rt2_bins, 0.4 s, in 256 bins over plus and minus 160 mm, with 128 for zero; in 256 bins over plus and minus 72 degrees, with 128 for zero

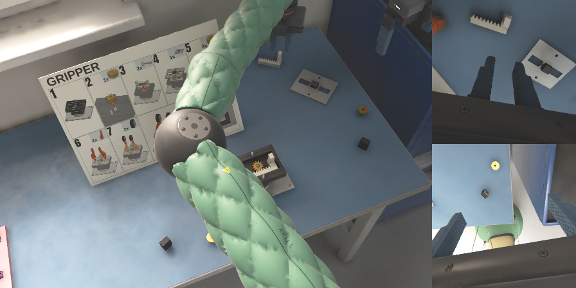R 669 -215 287, 0 0 -100, 0 -100 0, 110. L 925 -86 109, -1 0 -100, -67 -74 1, 25. Camera 258 396 969, 49 -19 -85, -48 -87 -8

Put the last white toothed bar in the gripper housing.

0 128 129 128 128 128 128 0 150 112 108 128 128 122 197
